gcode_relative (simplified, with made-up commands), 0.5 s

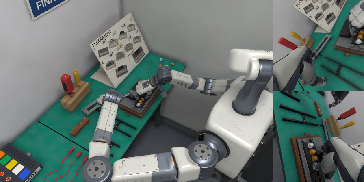R 554 -56 65, 19 -15 -97, 64 76 0, 17, tips 15 25 124, 15 69 125, 6 44 73, -10 40 65, -22 40 59. L 579 167 142, 0 0 -100, -91 42 0, 44, tips 15 -6 124, 15 -87 125, 6 -43 75, -10 -40 66, -21 -39 59. Base. Camera -15 653 1068, 45 -52 -72, -75 -66 0

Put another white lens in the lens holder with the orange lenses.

T1 G91 G1 X20.9 Y-84.6 Z7.3 A2.7 B2.0 C-9.8 S14.0
T1 M100 (thumb) 0.1 -1.8 0.0
T1 M100 (index) 0.1 1.7 0.1
T1 M100 (middle) 0.9 -0.2 2.5
T1 M100 (ring) 0.1 -0.1 2.3
T1 M100 (little) 0.2 0.0 0.8
T2 G91 G1 X0.0 Y0.0 Z0.0 A0.0 B0.0 C0.0 S44.0
